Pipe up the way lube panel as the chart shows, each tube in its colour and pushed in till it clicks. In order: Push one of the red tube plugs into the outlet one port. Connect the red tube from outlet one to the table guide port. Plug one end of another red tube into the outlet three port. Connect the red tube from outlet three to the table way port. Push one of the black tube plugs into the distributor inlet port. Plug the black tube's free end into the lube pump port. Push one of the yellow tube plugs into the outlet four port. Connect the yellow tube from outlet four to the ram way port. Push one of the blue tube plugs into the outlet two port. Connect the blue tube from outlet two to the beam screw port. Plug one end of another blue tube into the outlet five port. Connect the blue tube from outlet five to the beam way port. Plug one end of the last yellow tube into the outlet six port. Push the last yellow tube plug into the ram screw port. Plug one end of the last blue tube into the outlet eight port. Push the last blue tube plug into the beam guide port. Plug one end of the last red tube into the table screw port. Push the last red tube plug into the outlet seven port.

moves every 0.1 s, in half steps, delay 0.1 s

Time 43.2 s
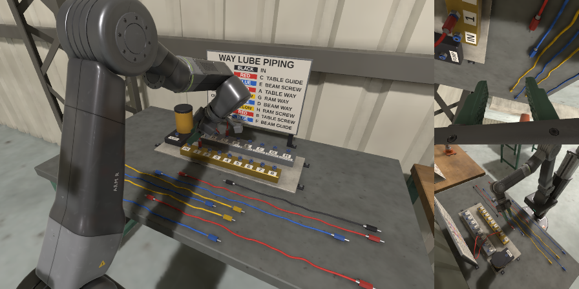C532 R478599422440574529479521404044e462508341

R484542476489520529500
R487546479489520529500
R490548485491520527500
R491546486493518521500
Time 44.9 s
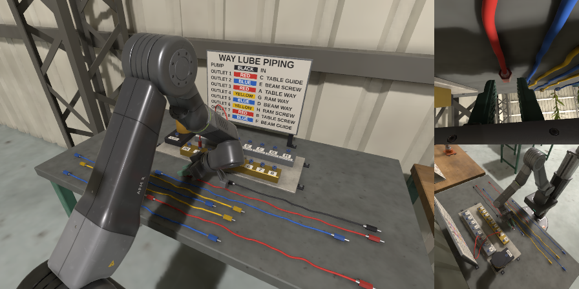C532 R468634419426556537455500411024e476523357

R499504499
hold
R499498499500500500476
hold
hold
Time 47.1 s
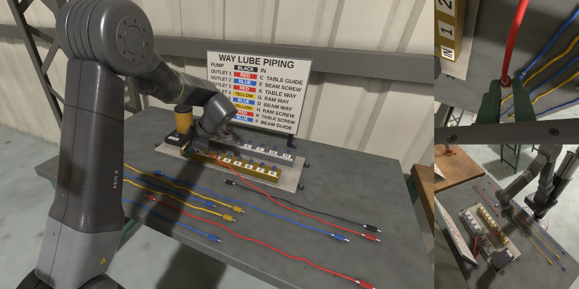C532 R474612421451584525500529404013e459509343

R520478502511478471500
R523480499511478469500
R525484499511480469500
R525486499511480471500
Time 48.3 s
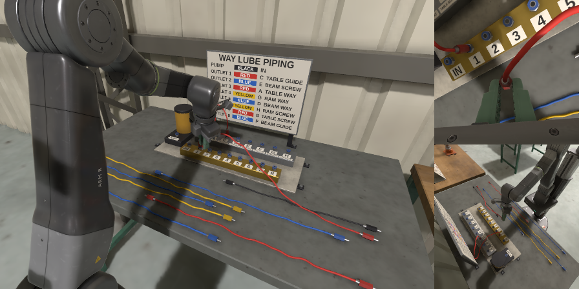C532 R491608425497595532562527427013e452505337

R520508516511478471500
R520508516511478471500
R519510518512480470500
R517512517512480470500
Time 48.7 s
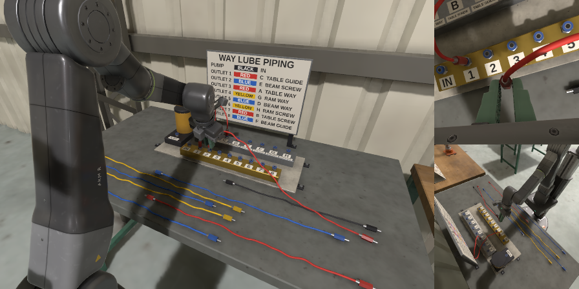C532 R495610429511591540578516440013e451505338

R517512517511480471500
R517512519508482474500
R518512522507486481500
R518514522504492490500
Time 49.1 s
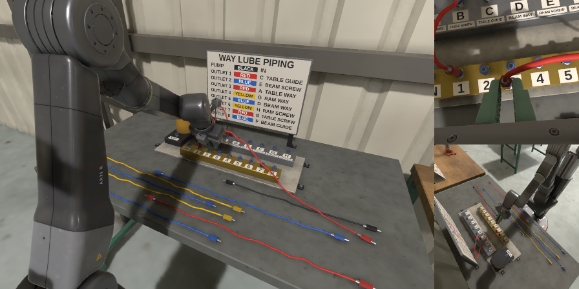C532 R500613434523584549589503454013e451507342

R519516524
R519516524501500499500
R513508515
hold
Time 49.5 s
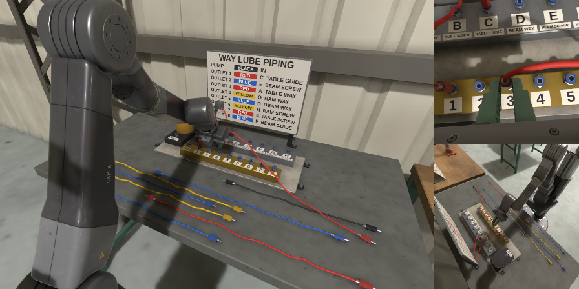C532 R503617439524583550589501455013e453509347

hold
hold
hold
R500500497
R501504496
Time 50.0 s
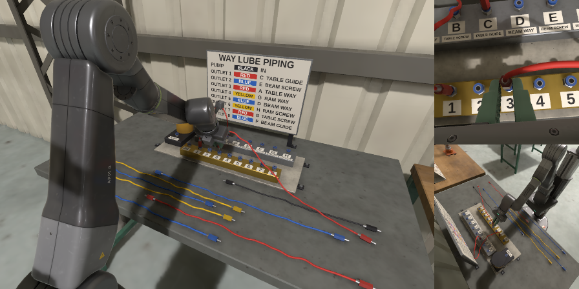C532 R503617439524583550589501455013e453510348

R501508496
R500508497
R499508499
R499510499
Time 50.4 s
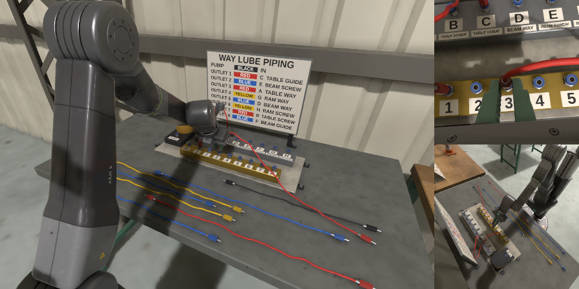C532 R504619439524583550589501455013e454510349

R500510497
R500510497
R500512497
R500514497
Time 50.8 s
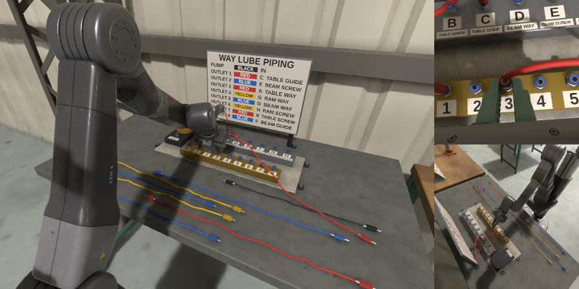C532 R504621439524583550589502455013e454511350

R500516497
R500518497
R500522497
R500526497
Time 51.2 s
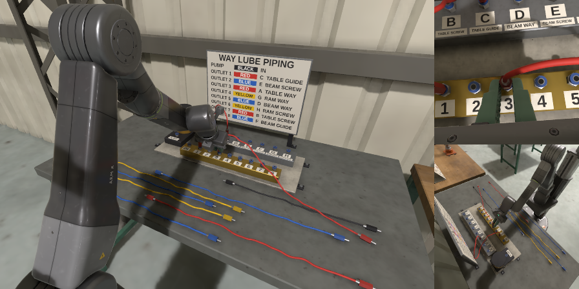C532 R504622439524582551589502455013e454512351

R500524497
R499500499497500500500
hold
hold
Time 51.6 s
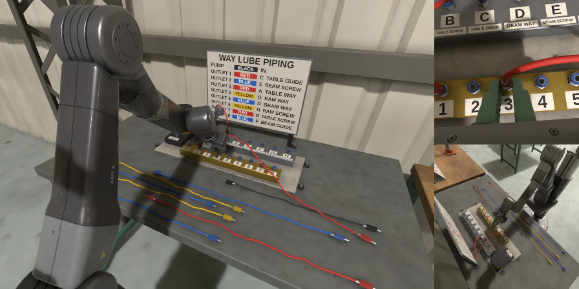C532 R504622439525583550589501455013e454512351

R500500497
hold
hold
R500496497499500501500
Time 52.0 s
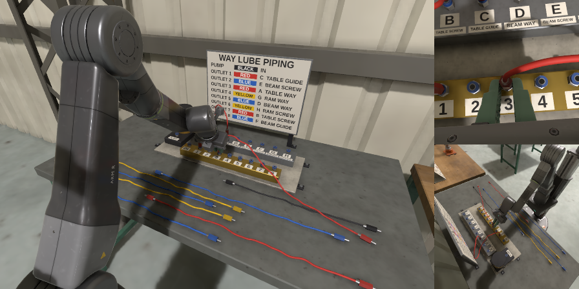C532 R504622439525583551589501455013e454512351

R500494497
R500492497
hold
hold
R500498497
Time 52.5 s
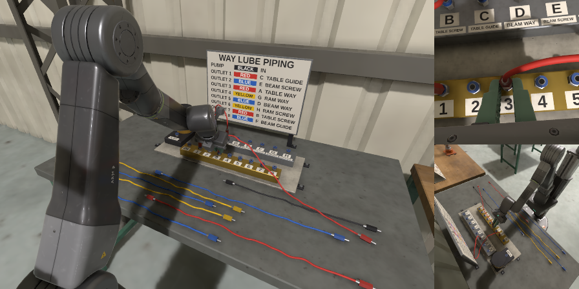C532 R504622439524583550589501455013e454511350

hold
hold
hold
R500498497500500500511
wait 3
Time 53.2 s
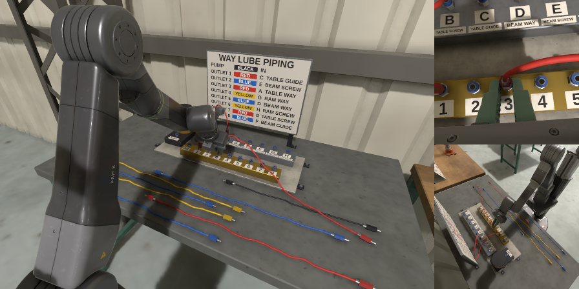C532 R504622439524583550589501455017e454511351

hold
hold
R497488494
R491462483
R488436475
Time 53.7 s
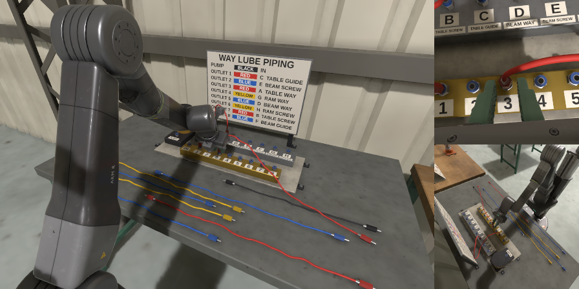C532 R503620438524583550589501455024e453510347

R489418476497500500500
R499416477493496499500
R519428468484490496500
R540446458476486496500
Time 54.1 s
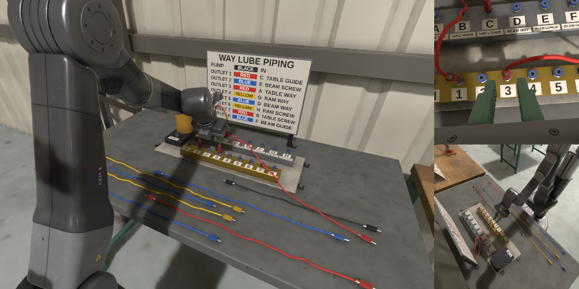C532 R503603433524585548590499457024e450504336

R554468449472484495500
R564486445469482495500
R565496443469482495500
R565502443469482495500
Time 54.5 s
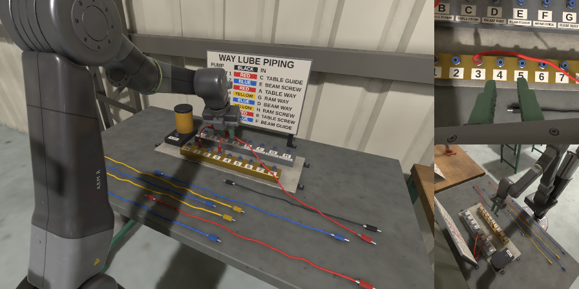C532 R513598423522592534594489469024e453504334

R565504443467480494500
R567506445469480492520
R567506445470482494500
R565506443467482494500
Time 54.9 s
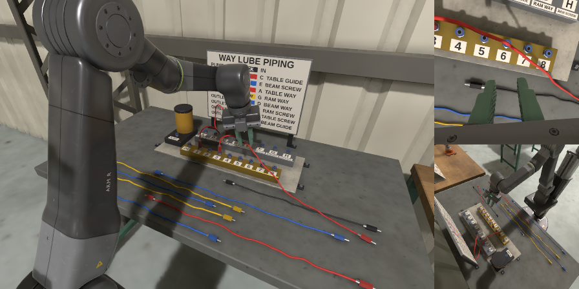C532 R529599410522597512597479489024e461507338

R565504443467482494500
R564504445469482492500
R564504445470482494500
R564506445470480494500
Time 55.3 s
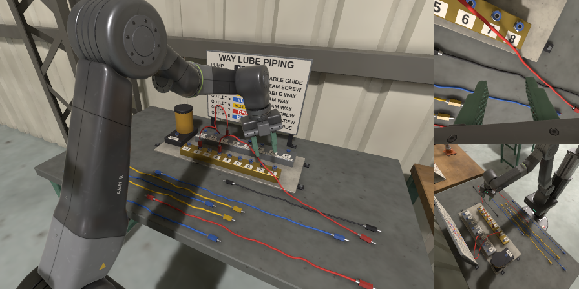C532 R542600399526597495597475506044e467509341

R565506443469480492500
R564506445469482492500
R564504445469482492500
R564506445467482494500
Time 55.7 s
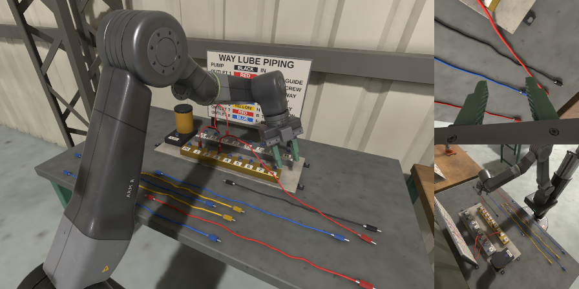C532 R556601387532592477593474526044e474513344

R564506445469482495500
R564506445470480494500
R564504445469480492500
R564504445469480492500
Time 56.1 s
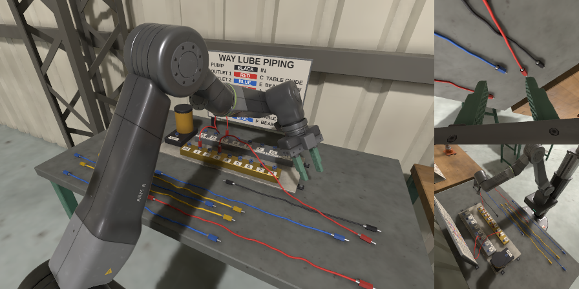C532 R571603375539583462587479545044e481518345

R564508445469482492500
R562512443469482492500
R559520446470480494500
R558528450470480494500
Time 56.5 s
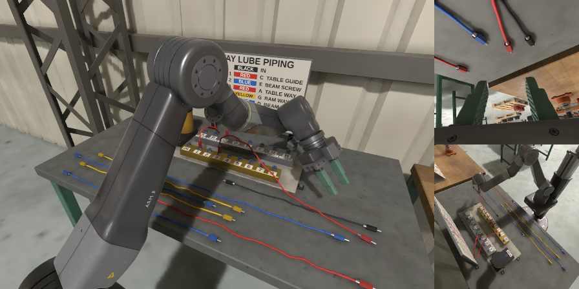C532 R587606362551569448578489562044e491524345

R551540455473482494500
R540548464477486495500
R525542477487492496500
R512532487494496497500
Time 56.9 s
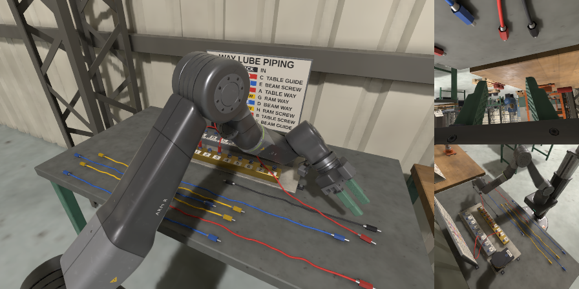C532 R597615353559557443569500572044e500530346

R503514494
hold
hold
hold
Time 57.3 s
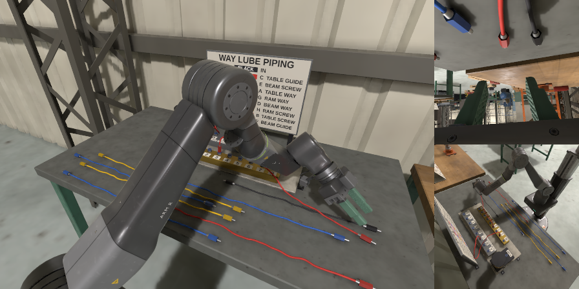C532 R598618352560556443569500573044e501531346

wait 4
R505520491500500500480
R515542484
R518558481
R515558484
R507548490
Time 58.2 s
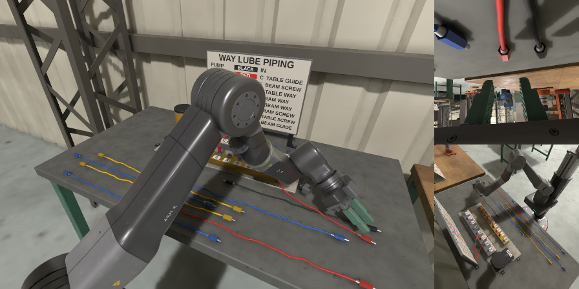C532 R601626349560556443569500573024e505536346

R501532496
R499516499
hold
hold
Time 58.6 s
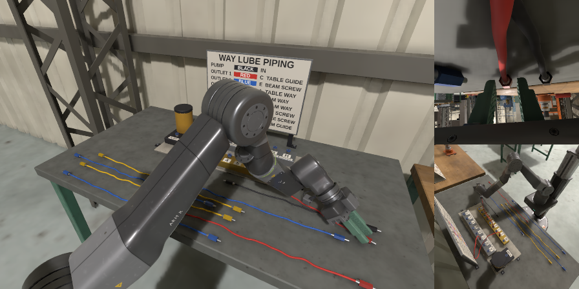C532 R603634348560556443569500573024e509540347

R497496500501500499476
hold
R497498500500500500500
hold
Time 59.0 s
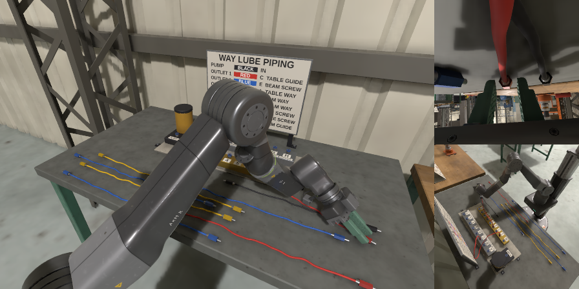C532 R603634348560556443569500573024e509540347

hold
hold
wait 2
R493474504
R486450512
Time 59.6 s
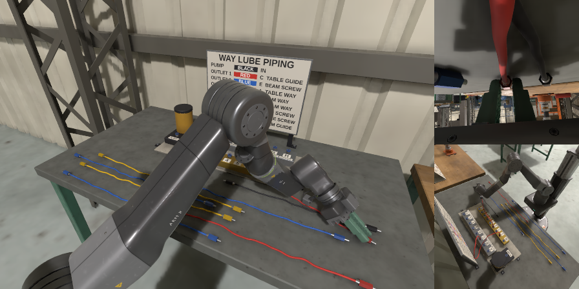C532 R602634348560556443569500573013e509540347

R479426519507504501500
R477410525513508504500
R473402532519510507500
R464408538523512508500
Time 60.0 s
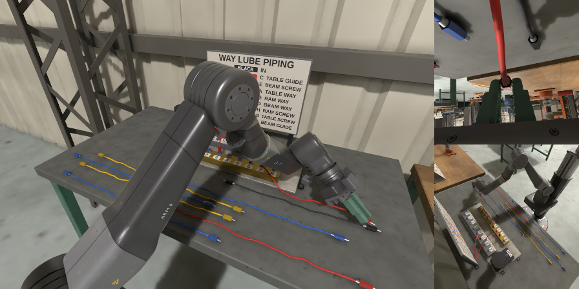C532 R598615354556562446572495569013e499529345

R455418551524514506500
R448430561526514505500
R441448568526514508500
R435464574526516508500
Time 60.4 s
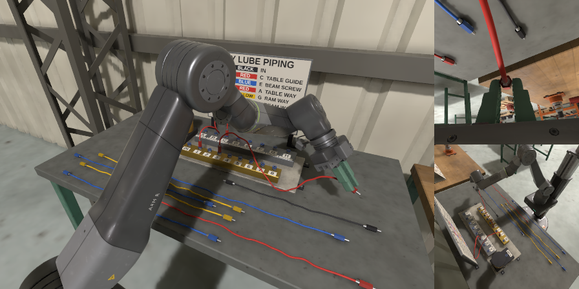C532 R587600367548575454579487560013e489522345

R433478577526516508500
R431486578526514508500
R431490578526514508500
R431494578527514509500
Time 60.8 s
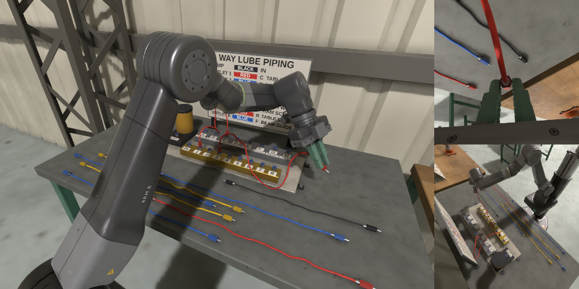C532 R574596382540584463585482549013e484520348

R431494578528514508500
R431492578527514506500
R431490578526514508500
R431492578526514508500
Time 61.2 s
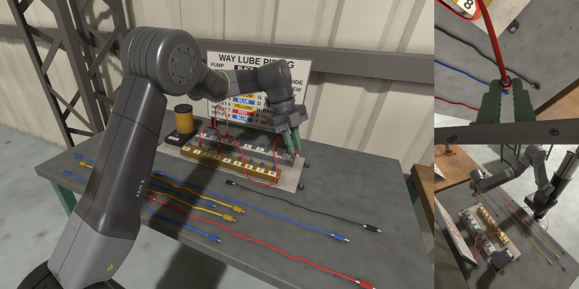C532 R559595399532592477591478535013e477519351

R431492578526514508500
R431492578526514508500
R433494577527514509500
R433492577528514508500
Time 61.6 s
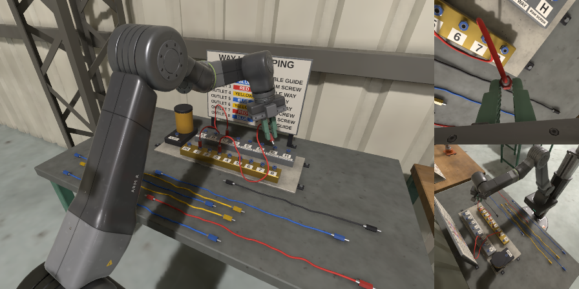C532 R543594419524597494596478519013e470518354

R431492578527512506500
R431492578526512508500
R431492578527514509500
R433492577528514508500
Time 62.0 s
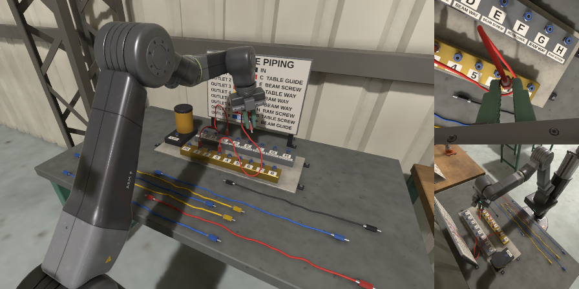C532 R528593436519598511598481505013e465517356

R433492577527514506500
R433492577526514508500
R431492578526514508500
R433492577527512506500
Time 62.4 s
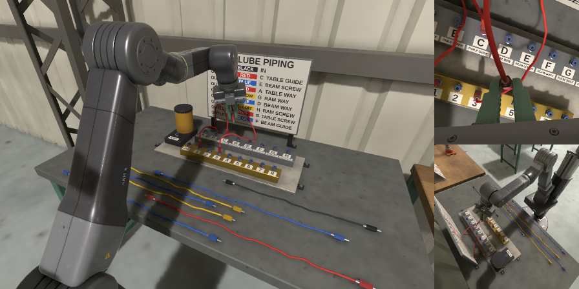C532 R515591452516595526599486492013e460517358

R433494577527512506500
R433498577527514509500
R434512575526514508500
R437528572524512506500
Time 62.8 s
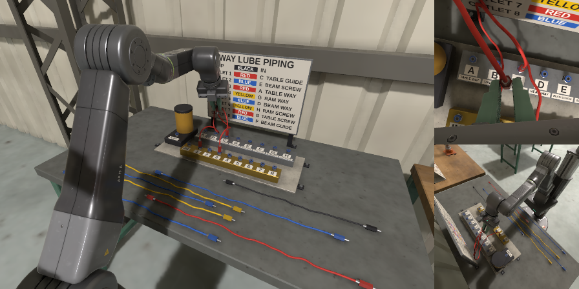C532 R499592471514589544598495479013e453519363

R446550562520510505500
R459570546514506502500
R475580529507502501500
R488578513
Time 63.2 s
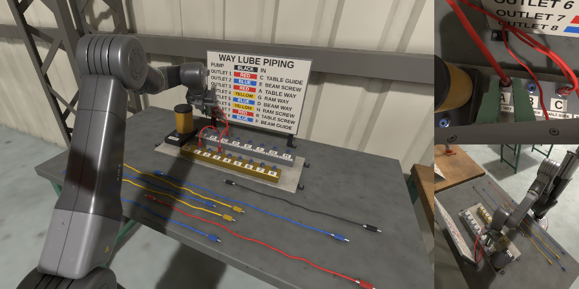C532 R489604482515584552596500473013e450523368

R496560504
R497540500
R499520499
R500506497
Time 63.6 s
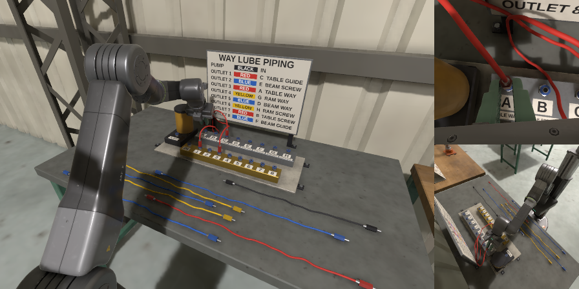C532 R488616484515584552596500473013e450528374

hold
hold
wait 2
R503498497
hold
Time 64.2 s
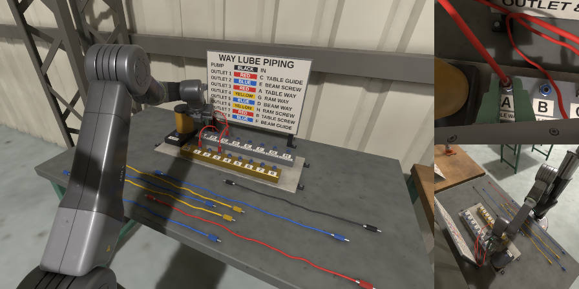C532 R488616483514584552596500474013e450528374

hold
hold
R501500499
R503504497503500500500
R503506497504500501500
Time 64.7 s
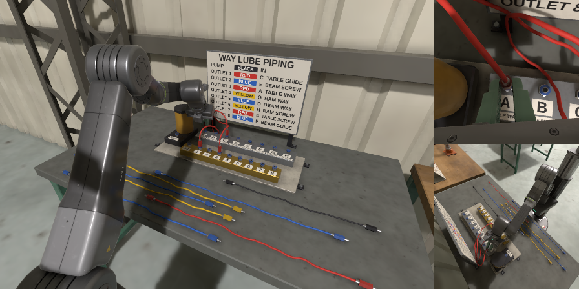C532 R489617483515584553596500474013e450529374

R501508499
R500508497
R500510497
R500508497
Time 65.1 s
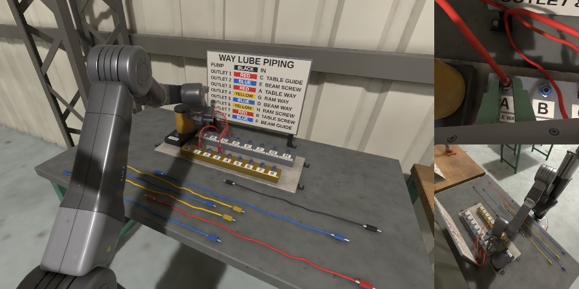C532 R489619483514583554596501474013e451529374

R501510499
R501514499
R501514499
R501516499
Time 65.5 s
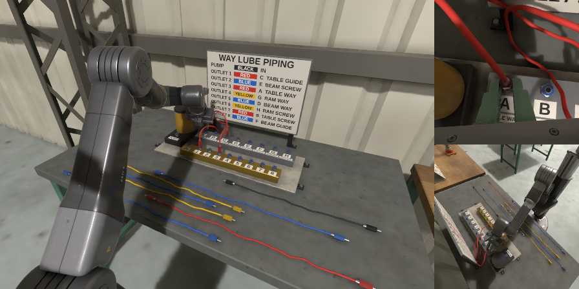C532 R489620483514583554596501474013e451529375

R501520499
R501522499
R501526499
R501528499
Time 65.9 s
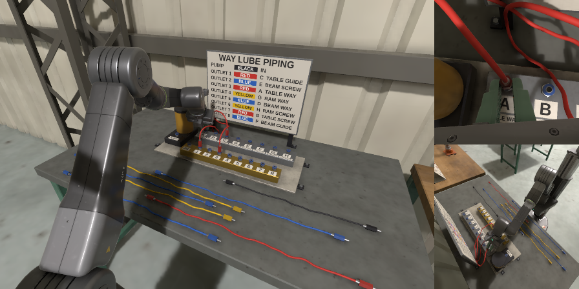C532 R489622483514582555596501474013e451530375

R503528497
R503532497
R500500500500500500500
R501500499496500502500
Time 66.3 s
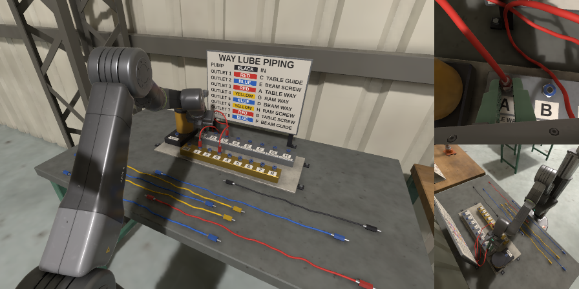C532 R489622483514581556597501474013e451530375

hold
hold
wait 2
R503496497499502499500
R503494497
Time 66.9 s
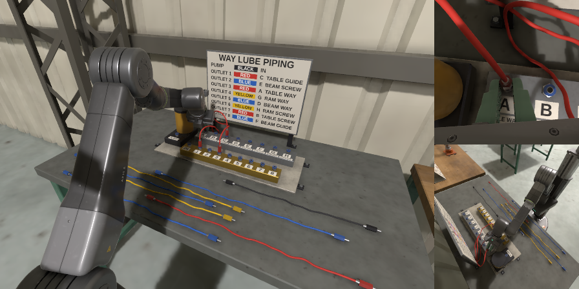C532 R489622484514583555597501474013e451530375

hold
R501492496500500500500
hold
hold
R500496497
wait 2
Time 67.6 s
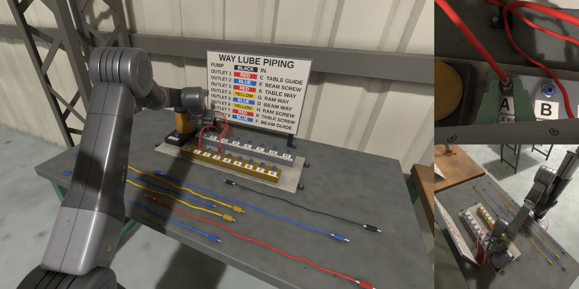C532 R489622484514583554596501473013e451530375

hold
R500498497
hold
hold
hold
R500498497500500500511
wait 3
